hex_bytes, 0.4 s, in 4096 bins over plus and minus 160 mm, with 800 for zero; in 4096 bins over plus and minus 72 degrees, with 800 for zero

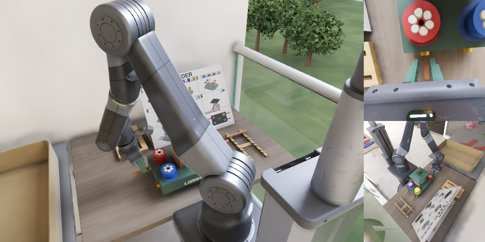R -186 670 676, 23 97 10, 41 0 -91, 24. Base. Camera 738, -3 57 82, 100 6 0

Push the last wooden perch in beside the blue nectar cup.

89E50D51D7FE7C6800BAA800800800
